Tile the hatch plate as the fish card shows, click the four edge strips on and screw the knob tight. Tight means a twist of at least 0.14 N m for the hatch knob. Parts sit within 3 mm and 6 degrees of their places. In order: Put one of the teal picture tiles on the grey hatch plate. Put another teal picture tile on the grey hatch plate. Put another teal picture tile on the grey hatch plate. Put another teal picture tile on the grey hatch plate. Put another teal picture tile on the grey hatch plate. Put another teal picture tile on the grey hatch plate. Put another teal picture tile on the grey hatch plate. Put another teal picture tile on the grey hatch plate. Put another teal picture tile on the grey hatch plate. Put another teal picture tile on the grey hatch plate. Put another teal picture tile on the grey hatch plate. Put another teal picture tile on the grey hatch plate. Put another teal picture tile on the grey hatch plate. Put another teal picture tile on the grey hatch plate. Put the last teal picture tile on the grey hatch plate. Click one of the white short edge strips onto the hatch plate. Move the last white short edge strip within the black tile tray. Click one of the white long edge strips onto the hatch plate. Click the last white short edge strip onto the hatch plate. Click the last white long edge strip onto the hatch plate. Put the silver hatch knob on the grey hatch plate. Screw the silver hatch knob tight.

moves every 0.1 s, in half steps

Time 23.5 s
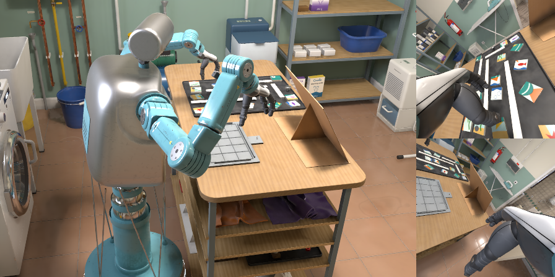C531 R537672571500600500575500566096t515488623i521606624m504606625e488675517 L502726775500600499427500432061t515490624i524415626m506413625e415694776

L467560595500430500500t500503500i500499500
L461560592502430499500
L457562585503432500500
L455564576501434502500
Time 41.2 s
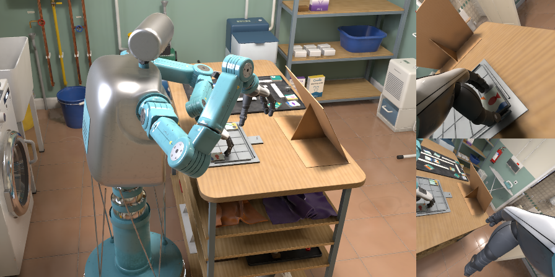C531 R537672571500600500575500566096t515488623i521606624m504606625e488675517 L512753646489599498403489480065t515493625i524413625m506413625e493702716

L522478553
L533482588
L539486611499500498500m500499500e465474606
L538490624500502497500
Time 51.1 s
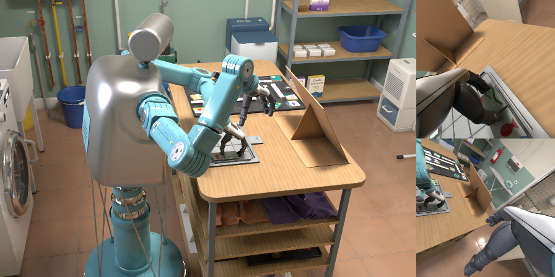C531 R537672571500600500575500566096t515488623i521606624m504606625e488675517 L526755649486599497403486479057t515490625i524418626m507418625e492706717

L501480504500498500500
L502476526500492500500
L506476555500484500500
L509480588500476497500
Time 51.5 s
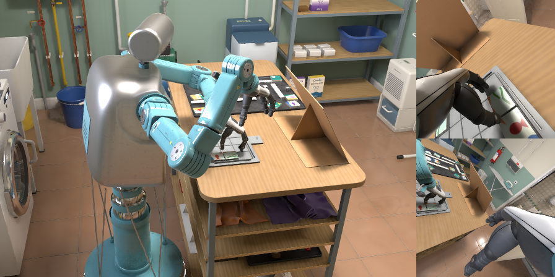C531 R537672571500600500575500566096t515488623i521606624m504606625e488675517 L527750654486599496405486474064t515492625i524413626m507414625e491705721

L510486613502468496500e476490578
L509490626502464496500e467488585
L507492630502464499500i500501500e461490584
L504496632502464499500e453494580
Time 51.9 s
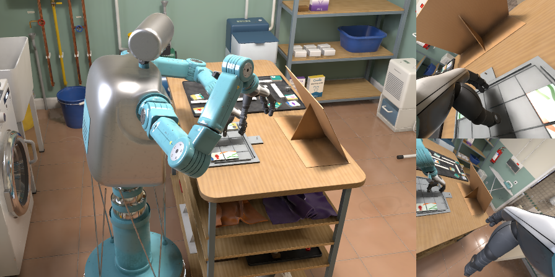C531 R537672571500600500575500566096t515488623i521606624m504606625e488675517 L529748679490599494413488452064t515493625i524413626m507414625e485703738

L503496633503462498500e449494576
L500496633505462496500e447492570
L497498632503462498500e445494564
L497500632503462498500e443492560
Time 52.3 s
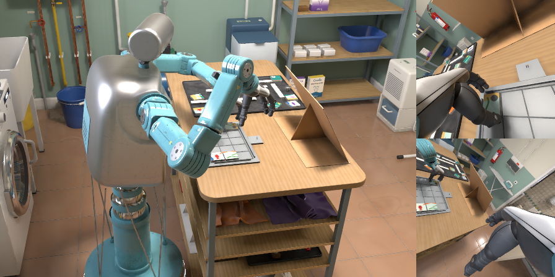C531 R537672571500600500575500566096t515488623i521606624m504606625e488675517 L529747707494600493429491430064t515493625i524414626m507414625e473702753

L494500632503462498500e442490553
L491500632506462498500e443488548
L489500631504462499500e446488541
L486504631504462499500e448490537
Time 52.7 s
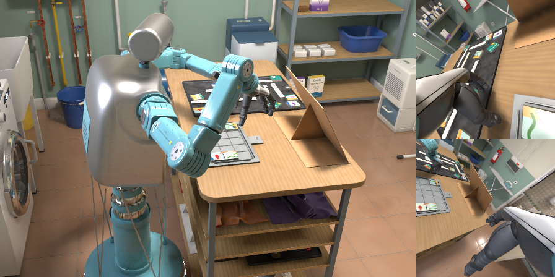C531 R537672571500600500575500566096t515488623i521606624m504606625e488675517 L527747735497600494451494413064t515493625i524414626m507414625e461699763

L483504630504462499500e450492530
L483504630506462498500e454492525
L480504630506460498500e460492520
L477510630504460499500e468494517
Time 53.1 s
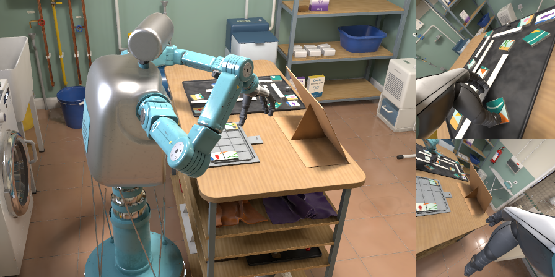C531 R537672571500600500575500566096t515488623i521606624m504606625e488675517 L524748762499600497478497403064t515493625i524414626m507414625e452698769

L477512625504460499500e474496512
L479512608504466499500e483498508
L482512586504472499500
L489516558504482499500
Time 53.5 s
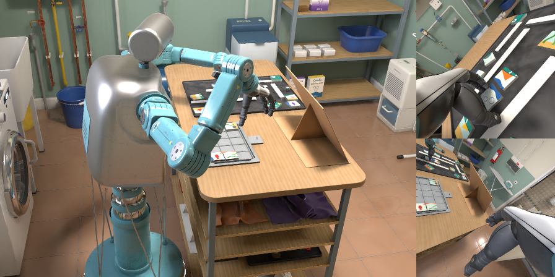C531 R537672571500600500575500566096t515488623i521606624m504606625e488675517 L519750785500600499502499400064t515493625i524414626m507414625e448697771

L492516536503488500500
L496510515
hold
L500500500502500499500
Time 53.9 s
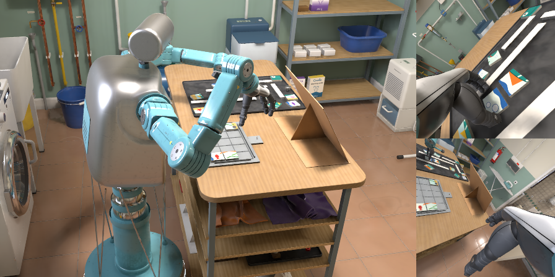C531 R537672571500600500575500566096t515488623i521606624m504606625e488675517 L519753790499600500508500400064t515493625i524414626m507414625e448698771

hold
hold
L500518497
L500534497
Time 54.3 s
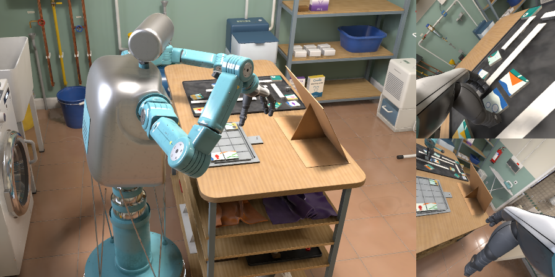C531 R537672571500600500575500566096t515488623i521606624m504606625e488675517 L518754790500600500508500400064t515493625i524414626m507414625e448698771

L500530497
L499516498
L500504497
L500504497i500500499
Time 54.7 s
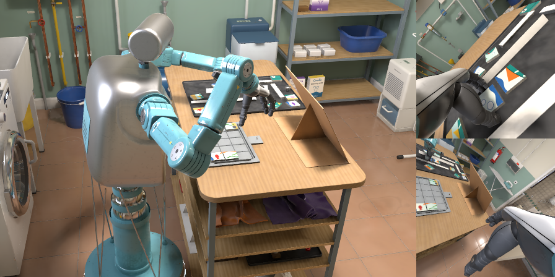C531 R537672571500600500575500566096t515488623i521606624m504606625e488675517 L518758789500600501508501400064t515493625i524414626m507414625e448700770

L501504494
L501504492t501500500
L501504492
L501504492
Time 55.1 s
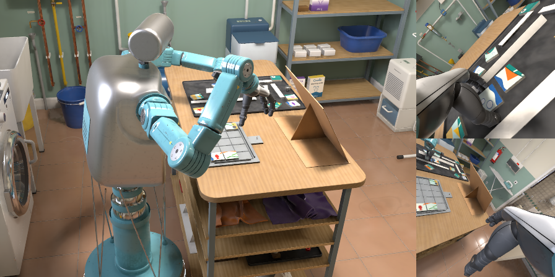C531 R537672571500600500575500566096t515488623i521606624m504606625e488675517 L519758788500600501508501400063t515492625i524414625m507413625e448700770

hold
L500502497
L500502500
L501502504t500502499
Lm499501500
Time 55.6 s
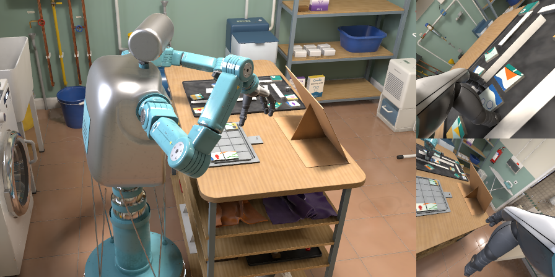C531 R537672571500600500575500566096t515488623i521606624m504606625e488675517 L519758788500600500508500400064t515493624i524414625m507414625e448700770

L500502503t500501500
Lt500500501
Lm500499500
Lt500499500
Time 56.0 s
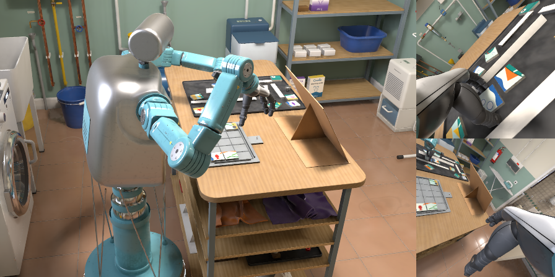C531 R537672571500600500575500566096t515488623i521606624m504606625e488675517 L519758789500600500508500400064t515494625i524414625m506414625e448700770

hold
Lt500499500m501499501
hold
Lm501498501
L502504499t500494500i500506501m500505500
L503506498499502498500t500489500
Li500505500m500505500
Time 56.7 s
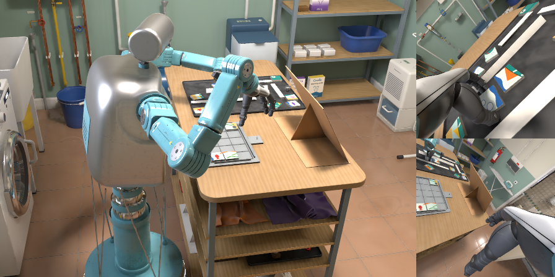C531 R537672571500600500575500566096t515488623i521606624m504606625e488675517 L519757788501600500507500400054t515487625i524419626m506418625e448700770

L500508500t500496500i500505500m500505500
Lt500501500i500500499m500502500
L500506500t500497500i500501500
L499502498t501492499i500502500m500503500
L499498498t501488499i500505500m500504500
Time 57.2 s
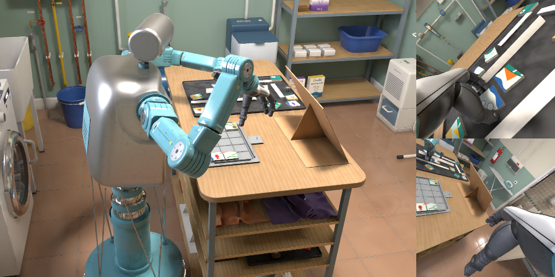C531 R537672571500600500575500566096t515488623i521606624m504606625e488675517 L519757788500600500507500400051t515486624i524420625m507419625e448700770

L500490500t500490499
L500480500t500490499i499507499m500506499
L506472495500508500500t500490499
L516468485501522502500
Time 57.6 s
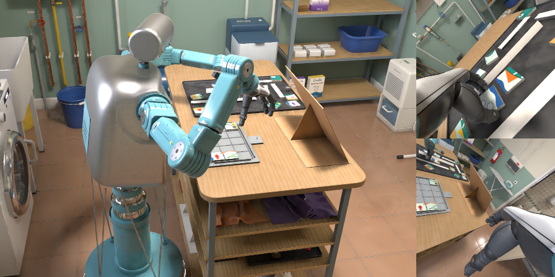C531 R537672571500600500575500566096t515488623i521606624m504606625e488675517 L520753788500600500503500400050t515485625i524421625m507420625e447699771

L528472471500540500500e496482505
L538478457498556501500e494482505
L541482444498568501500
L539488433496572501500
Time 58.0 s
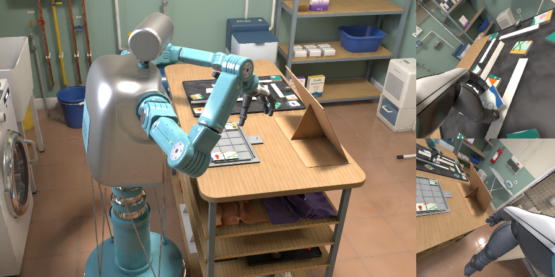C531 R537672571500600500575500566096t515488623i521606624m504606625e488675517 L527749778499600500462499407050t515485625i524421625m507420625e447696771

L535492426496572501500
L530494420496574501500
L522494416498574501500
L513494410498572501500e495492504
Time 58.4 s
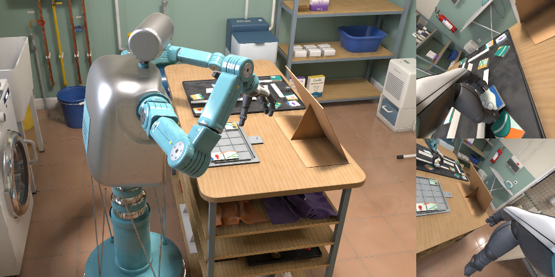C531 R537672571500600500575500566096t515488623i521606624m504606625e488675517 L533748761497600499420497440050t515485625i524421625m507420625e445696772

L506496408497572502500
L497496407497574502500
L489498406497574502500
L480500407498572504500
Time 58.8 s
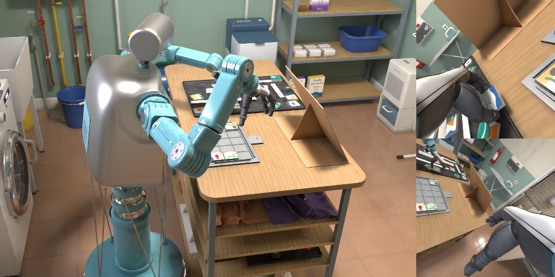C531 R537672571500600500575500566096t515488623i521606624m504606625e488675517 L531747741495600500401495488050t515485625i524421625m507420625e445695772

L473502408498572504500
L464502409498574504500
L457502412500574503500e503494500
L450502417500574503500
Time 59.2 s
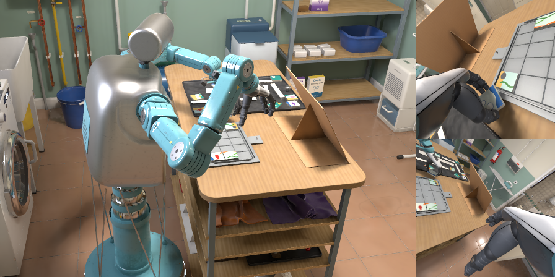C531 R537672571500600500575500566096t515488623i521606624m504606625e488675517 L524747723494600504409493540050t515485625i524421625m507420625e445695772

L446504425501574504500
L440506430501574504500
L435506436501572504500
L431508445501572504500
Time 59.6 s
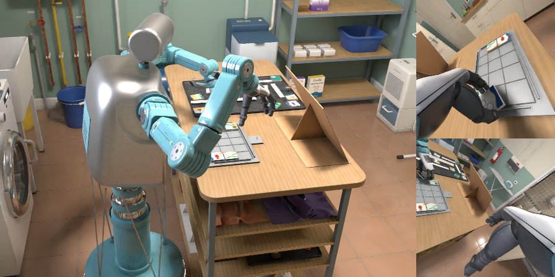C531 R537672571500600500575500566096t515488623i521606624m504606625e488675517 L511748709495600508441491580050t515485625i524421625m507420625e446695772

L436510455501568502500
L445512466501558502500
L459512478501544502500e509502496
L472514486501528502500e508500497
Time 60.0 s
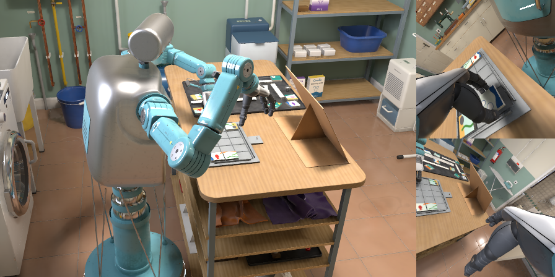C531 R537672571500600500575500566096t515488623i521606624m504606625e488675517 L501751703498599511476489596050t515485625i524421625m507420625e447697771

L485510494501516502500
L493506498
hold
hold
hold
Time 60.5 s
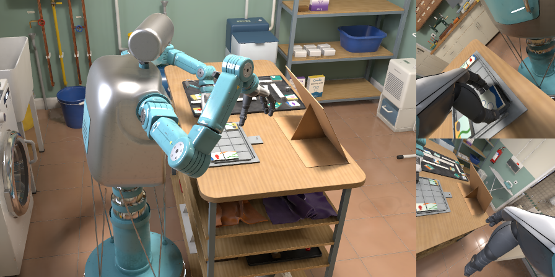C531 R537672571500600500575500566096t515488623i521606624m504606625e488675517 L499752702498599511480489597050t515485625i524421625m507420625e448697771

L499508498498496501500
L499516498498492501500
L500520500
L500516500
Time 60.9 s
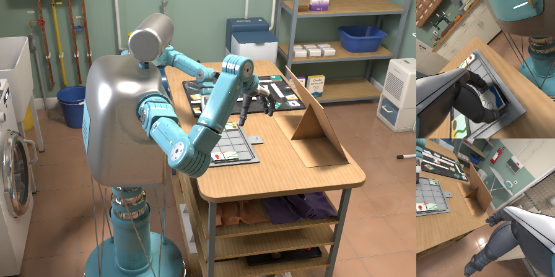C531 R537672571500600500575500566096t515488623i521606624m504606625e488675517 L499755702497599510477489597050t515485625i524421625m507420625e447698771

hold
hold
L500500500
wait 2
Lt501495500i500503500m500503500
L500502500t500499500i500501500m500501500
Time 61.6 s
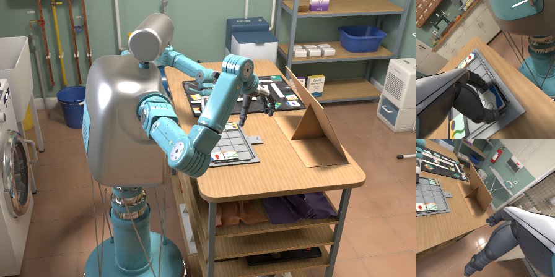C531 R537672571500600500575500566096t515488623i521606624m504606625e488675517 L499756702497599510477489597051t515486625i524421625m507420626e447699771

Lt500501500i500499500m500499500
L500502500t500501500i500498500m500498500
L500500500t500502500i500497500m500497500
L500494500t500502500i500497500m500496500
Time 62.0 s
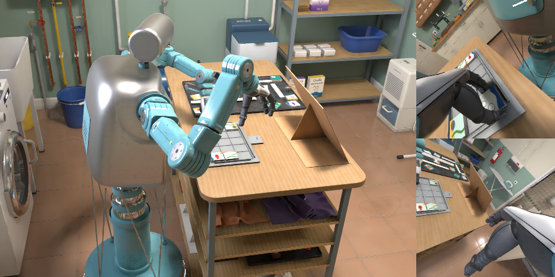C531 R537672571500600500575500566096t515488623i521606624m504606625e488675517 L499756702497599510477489597055t515488625i524418625m507418625e447699771

L500486500t500509500i500492500m500490500
L497478502t500510500i500491500m500491500
L480472510500504500500t500507500m500494500
L459468518500510500500
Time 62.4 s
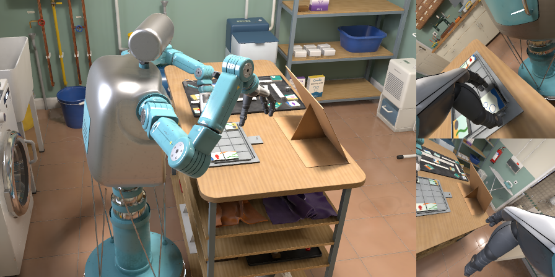C531 R537672571500600500575500566096t515488623i521606624m504606625e488675517 L497751703498599510479489597073t515497625i524409625m507408625e446697772

L434470535499518498500
L414476552497524500500
L405482564496528501500
L403486571497530502500
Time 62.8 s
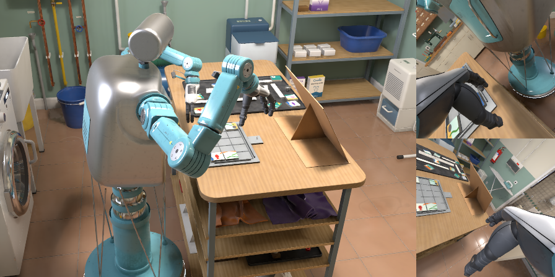C531 R537672571500600500575500566096t515488623i521606624m504606625e488675517 L479746714500600508496492600074t515498625i524409625m507408625e428692776

L409490579497534502500
L418492584497536502500
L436496581497532502500
L453498570498528501500
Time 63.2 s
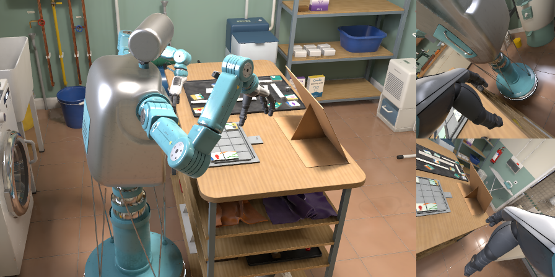C531 R537672571500600500575500566096t515488623i521606624m504606625e488675517 L464745731501600506519494598074t515498625i524409625m507408625e407685776

L472500553498522501500
L486500538498514501500
L494500519
L498500507501502502500
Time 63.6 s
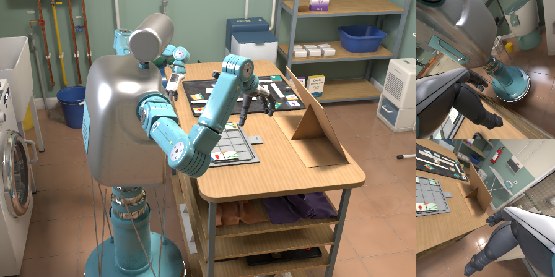C531 R537672571500600500575500566096t515488623i521606624m504606625e488675517 L461744737502600505527495596074t515498625i524409625m507408625e403684775

hold
hold
hold
B500506496
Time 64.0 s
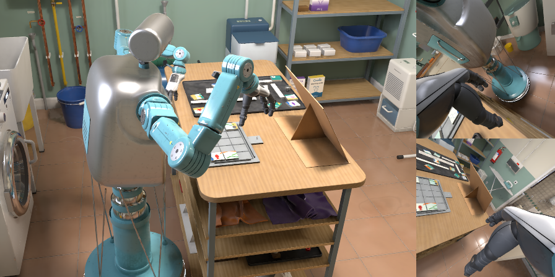C531 R537672571500600500575500566096t515488623i521606624m504606625e488675517 L461744737501600505528495596074t515498625i524409625m507408625e404684775

B499516488
L500502503 B499529479
B500540472
B500549465
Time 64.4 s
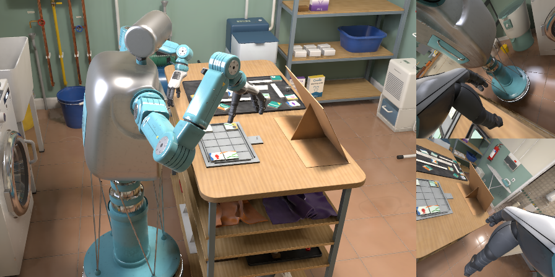C531 R528672576500600500580500560096t515488623i521606624m504606625e477675524 L463744747502600505534495594074t515498625i524409625m507408625e408684786

B500556460
B500561456
B500564454
B501565454
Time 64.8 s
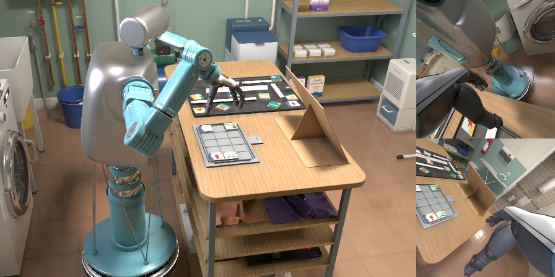C531 R511672588500600500587500549096t515488623i521606624m504606625e454675543 L470744766502600505547495588074t515498625i524409625m507408625e420684812

B501563455
B500559458
B500552462
B500544468
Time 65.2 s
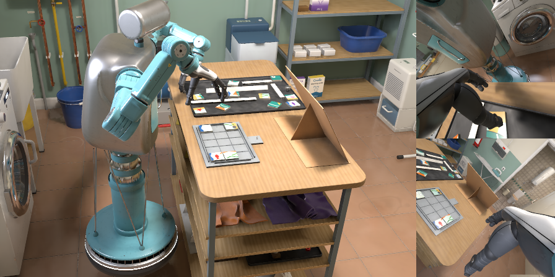C531 R496672602500600500593500538096t515488623i521606624m504606625e434675564 L478744783503600504557495582074t515498625i524409625m507408625e435684835

B500534475
B500524483
B500512491
hold
